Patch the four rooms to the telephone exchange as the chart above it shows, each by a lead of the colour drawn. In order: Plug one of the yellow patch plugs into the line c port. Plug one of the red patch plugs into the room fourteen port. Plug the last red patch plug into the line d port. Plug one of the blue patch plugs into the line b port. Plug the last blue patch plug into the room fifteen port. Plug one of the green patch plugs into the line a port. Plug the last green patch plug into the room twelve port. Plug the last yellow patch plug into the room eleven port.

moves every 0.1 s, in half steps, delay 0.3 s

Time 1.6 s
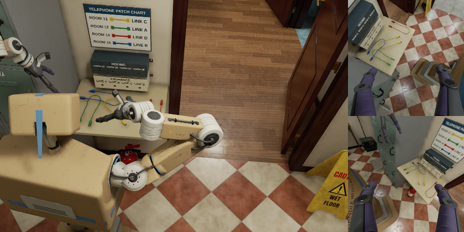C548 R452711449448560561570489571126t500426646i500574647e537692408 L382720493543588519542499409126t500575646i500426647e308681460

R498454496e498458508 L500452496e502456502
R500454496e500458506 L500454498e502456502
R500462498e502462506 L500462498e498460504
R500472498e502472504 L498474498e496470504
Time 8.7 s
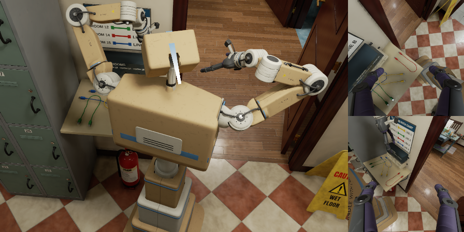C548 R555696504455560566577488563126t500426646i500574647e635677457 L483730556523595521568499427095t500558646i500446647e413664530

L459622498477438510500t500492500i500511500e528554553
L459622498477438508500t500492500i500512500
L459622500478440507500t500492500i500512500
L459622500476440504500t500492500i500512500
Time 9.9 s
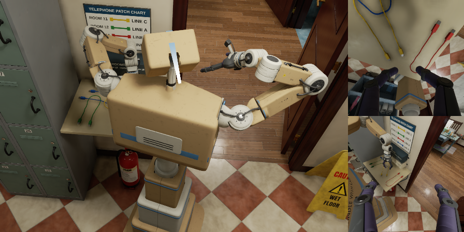C548 R555696505455560566577488563126t500426646i500574647e635677457 L458809556510597480588501548033t500529645i500480645e411709550

L496548501
L502528499502498499500
L503514497
L502504499
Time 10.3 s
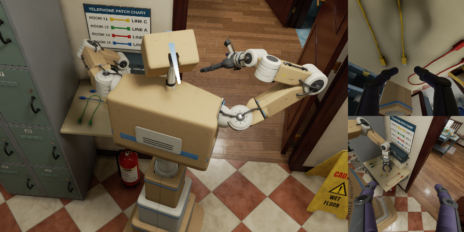C548 R555696505455560566577488563126t500426646i500574647e635677457 L454826556518596477577501564035t500526646i500474647e409721548

hold
L501498498
hold
hold
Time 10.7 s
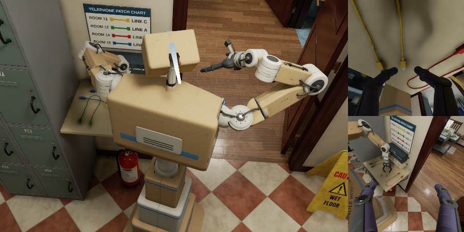C548 R555696505455560566577488563126t500426646i500574647e635677457 L454829556518596477577500564036t500526646i500474647e409723548

hold
hold
L499494496
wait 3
L498516491t500495500i500505500
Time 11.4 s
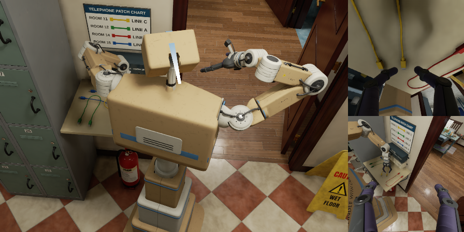C548 R555696505455560566577488563126t500426646i500574647e635677457 L454828556518596478577500564036t500526646i500474647e409722548

L498534483
L499544479500498500500t500495500i500505500
L501542482t500495500i500505500
L501532488t500495500i500505500
L502518492501500498500t500495500i500505500
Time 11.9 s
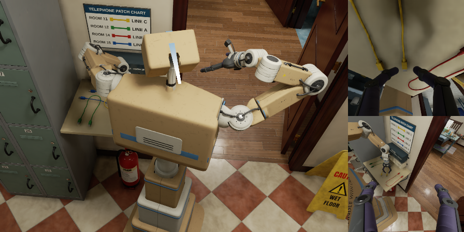C548 R555696505455560566577489563126t500426646i500574647e635677457 L454834554518596477577500564026t500522646i500478647e410726548

Lt500495500i500505500
L501500496t500495500i500505500
Lt500495500i500505500
Lt500499500i500502500
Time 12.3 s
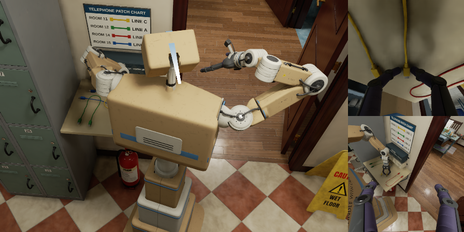C548 R555696505455560566577488563126t500426646i500574647e635677457 L454839552519595477576500565016t500516646i500483646e411729548

Lt500490495i500516493
Lt500480490i500530484
L501496498t500474485i500538476
L499478498i500537477
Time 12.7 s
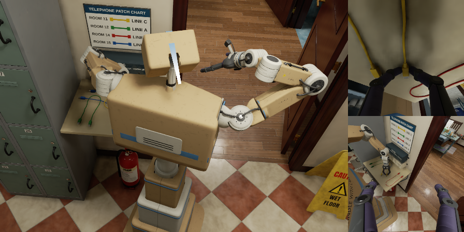C548 R555696505455560566577488563126t500426646i500574647e635677457 L454839552519595477576500565011t500513646i500486647e411729548

L499458498500498500500t500477488i500534480
L498438501500492500500t500483492i500526487
L497428505500480500500t500489496i500518493
L490440514500460500500t500487494i500522490
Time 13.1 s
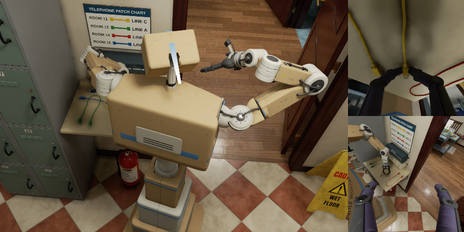C548 R555696505455560566577489563126t500426646i500574647e635677457 L454836552519595478576500565008t500512645i500487646e409727547

L485462519500442500500t500483492i500526487e460480479
L483478525498432499500t500480490i500529484
L483486525498426499500t500486494i500521490
L483492527500424500500t500487494i500520491
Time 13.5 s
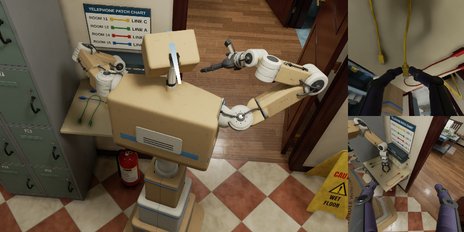C548 R555696505455560566577489563126t500426646i500574647e635677457 L453824555524596484557499582009t500512646i500487646e401721543

L483494525500426500500t500485492i500524488
L483494525500426500500t500487494i500520491
L485494525500426500500t500484492i500524488
L485496525500426500500t500487495i500520491
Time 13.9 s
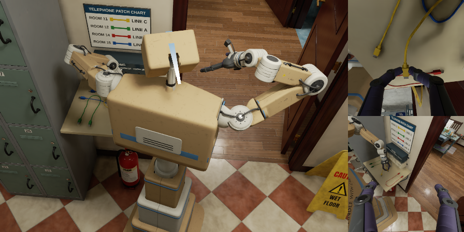C548 R555696505455560566577489563126t500426646i500574647e635677457 L449823562530596499501500600009t500512645i500487646e393721538

L485498525500426500500t500485493i500524488
L485498525502426501500t500482491i500527485e499502498
L485500525502426501500t500479489i500531483e505504503
L487500526500426500500t500477487i500534480e510504509
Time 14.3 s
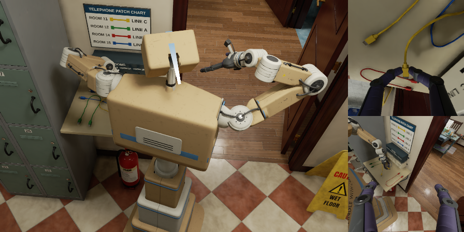C548 R555696505455560566577488563126t500426646i500574647e635677457 L446822567527596512457500590009t500513646i500487646e390722535

L487502526500426500500t500475486i500537477e517506515
L487502528500426500500
L486504529500428500500
L489504541500436500500
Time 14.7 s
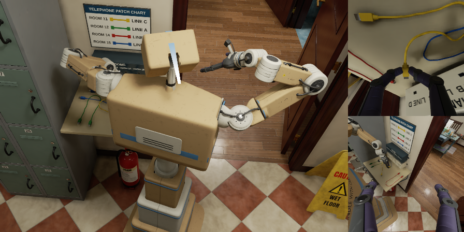C548 R555696505455560566577488563126t500426646i500574647e635677457 L443823574517596524417500556008t500512645i500487646e391723536

L495506552502446501500
L499506551501468502500t500477488i500534480
L501506544t500481491i500529485
L501502527500498500500t500479489i500532482
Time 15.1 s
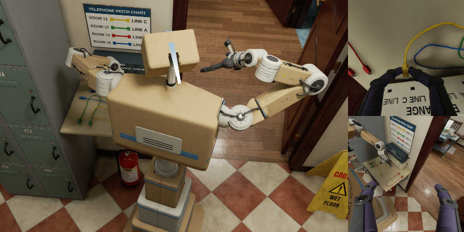C548 R555696505455560566577488563126t500426646i500574647e635677457 L440825584503595529400500510008t500512645i500487646e397725540

L500500515t500484492i500525487
Lt500489495i500518492
L502498501
hold
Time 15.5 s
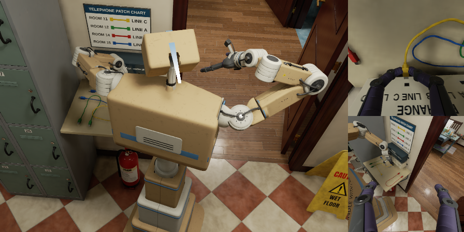C548 R555696505455560566577488563126t500426646i500574647e635676457 L440826589502596529400500508008t500512645i500487646e402727543

L501496498
hold
hold
L501496513
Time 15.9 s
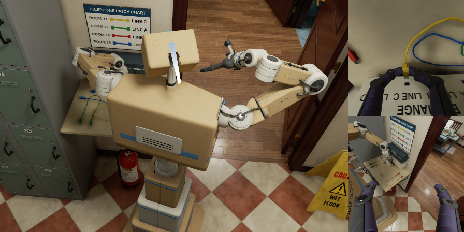C548 R555696505455560566577488563126t500426646i500574647e635677457 L440826590503596529400500508009t500513645i500487646e402727543

L501496527501500498500
L501496527
L501496519
L503496513
L501496511
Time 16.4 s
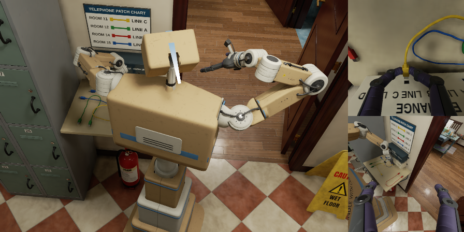C548 R555696505455560566577488563126t500426646i500574647e635677457 L440826593503596529400501508009t500513645i500487646e404727544

L501496513
L501496513
L502496515
L502496517t500485494i500522490
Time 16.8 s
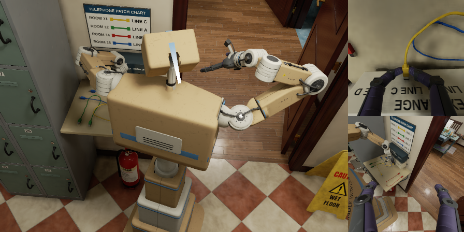C548 R555696505455560566577488563126t500426646i500574647e635676457 L440826597503596529400501508009t500513645i500487646e405727545

L501498519t500483492i500525487
L503496521t500480490i500529484
L503496521t500478489i500532482
L502496517t500476487i500535479
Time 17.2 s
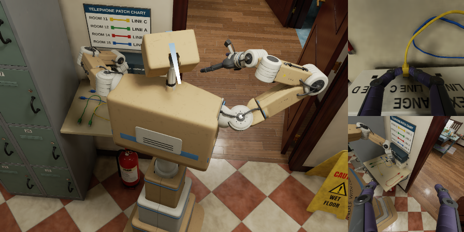C548 R555696504455560566577488563126t500426646i500574647e635677457 L440826599503596529400501508009t500513645i500487646e407728546

L500496516t500475486i500537477
hold
hold
hold
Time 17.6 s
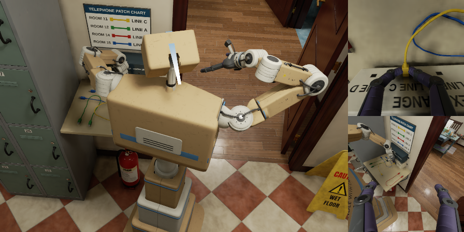C548 R555696504455560566577489563126t500426646i500574647e635677457 L441826600503596528400501508008t500512645i500487646e409728547

L500496506
L501496498
L500496494
L500496492
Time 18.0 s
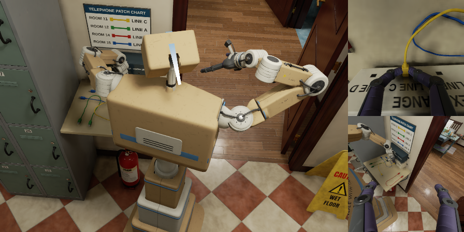C548 R555696504455560566577488563126t500426646i500574647e635677457 L441826600503596528400501508008t500512645i500487646e409728547

hold
Lt500477488i500534480
Lt500481491i500528485
Lt500478489i500532482
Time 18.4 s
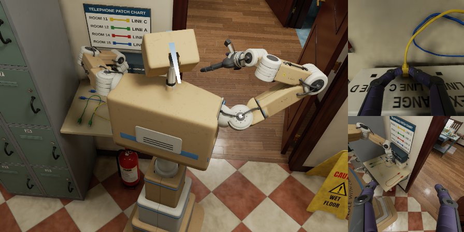C548 R555696505455560566577489563126t500426646i500574647e635677457 L441826600503596529400501508008t500512645i500487646e407728546

Lt500482491i500526486
Lt500494497i500510496
Lt500501500i500499500
Lt500503500i500497500
Lt500504500i500495500
Lt500512500i500488500
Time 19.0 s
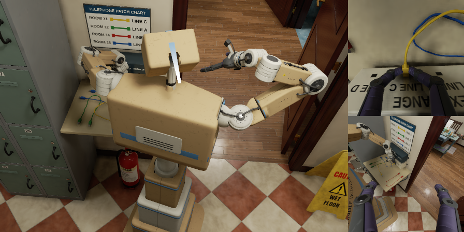C548 R555696505455560566577488563126t500426646i500574647e635676457 L441826599503595530400501508011t500514645i500486646e407727546

Li500490500
hold
hold
hold
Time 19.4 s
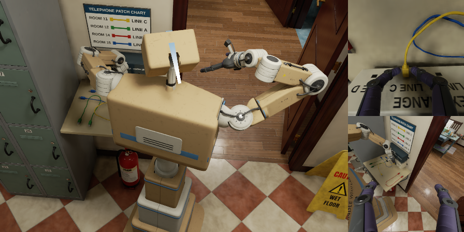C548 R555696505455560566577488563126t500426646i500574647e635676457 L441826599503596529400501508031t500524646i500476646e407727546

L499494496
L498484483
L499472471e485482496
L504460453499500502500e475474491
L512456445501500502500e479474493
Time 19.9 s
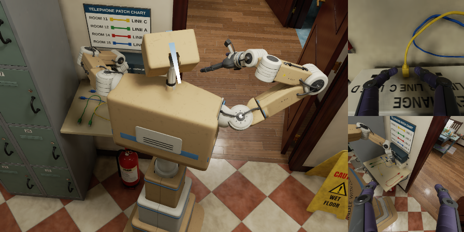C548 R555696505455560566577489563126t500426646i500574647e635677457 L440826599503596529400501508036t500527646i500474646e406727545

L541466447504500501500e501488502
L572484455506500500500
L594500463506500500500
L601508470506500500500
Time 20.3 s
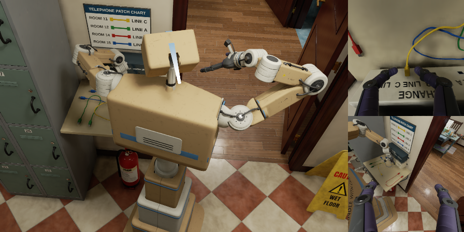C548 R555696505455560566577488563126t500426646i500574647e635677457 L442818590502595531400500508036t500527646i500474646e402722544

L607512472508500500500
L600514472508500500500
L587524477506500500500
L569536481506500500500
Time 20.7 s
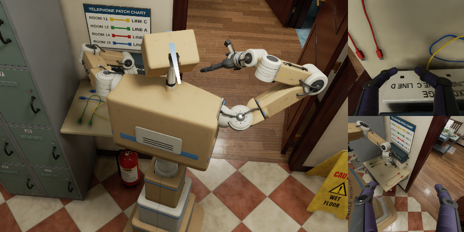C548 R555696505455560566577489563126t500426646i500574647e635677457 L461819583503594535400500508036t500527646i500474646e415727550

L538538489e547526502
L514534495
L501522498
L497512497
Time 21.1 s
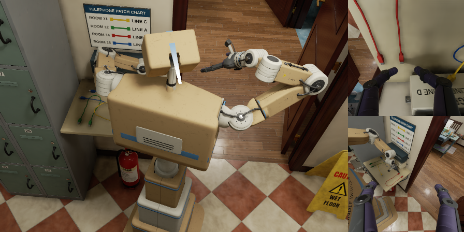C548 R556696505455560566577488563126t500426646i500574647e635676457 L478825579503592539400499508036t500527646i500474646e429734552

hold
L499500498
hold
hold
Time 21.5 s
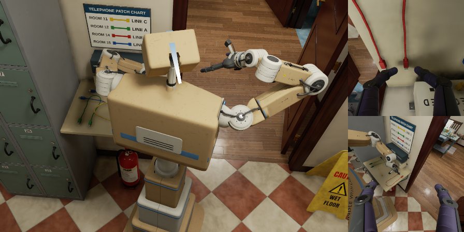C548 R555696505455560566577488563126t500426646i500574647e635677457 L478830579503592540400499508036t500527646i500474646e430735551

hold
hold
hold
L496498499
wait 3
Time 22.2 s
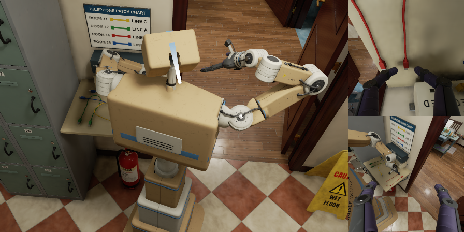C548 R556696505455560566577489563126t500426646i500574647e635677457 L479830579503592540400500508036t500527646i500474646e430735551

L499512504t500496501i500504501
L499528512
L498538516t500496500i500504500
L500536515t500494500i500506500
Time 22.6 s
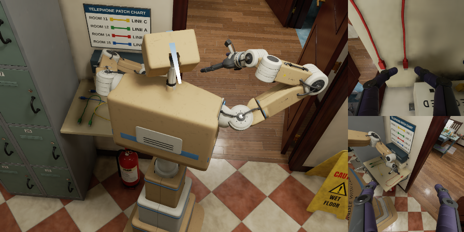C548 R556696505455560566577489563126t500426646i500574647e635677457 L478831579503592540400500508035t500526646i500474646e430736551

L499528510501498498500t500494500i500506500
L500516506t500495500i500505500
L499506502t500495500i500506500
Lt500495500i500505500
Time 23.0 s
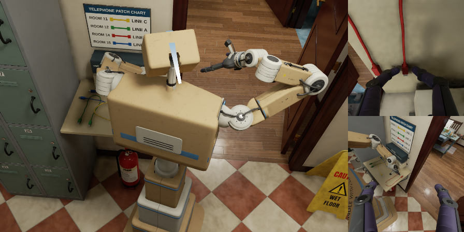C548 R556696505455560566577489563126t500426646i500574647e635677457 L478839583502592540400500507021t500519646i500481647e432740550

Lt500495500i500505500
Lt500494500i500506500
Lt500495498i500507497
Lt500485492i500522489
